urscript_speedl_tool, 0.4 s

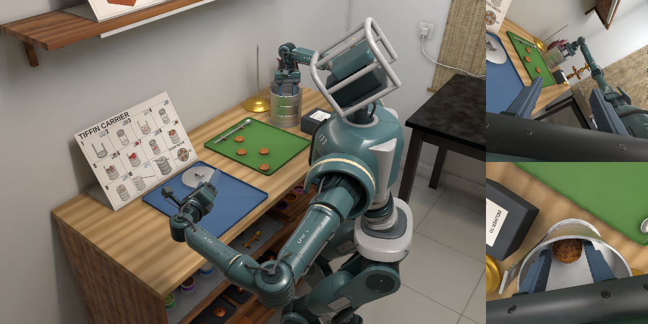R 172 914 1809, 1 99 -14, -100 0 -7, 47. L -122 804 1066, 28 0 96, 67 -71 -20, 68. Base. Camera 1050, -1 57 82, 100 3 0

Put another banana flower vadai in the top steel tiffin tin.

speedl(in_tool([0.062, 0.081, -0.112, 0.00, -0.10, 0.15]), a=5) # right
rq_move(120) # right
speedl(in_tool([0.000, 0.000, 0.000, 0.00, 0.00, 0.00]), a=5) # left
rq_move(98) # left
set_base([0.000, 0.000, 0.000])
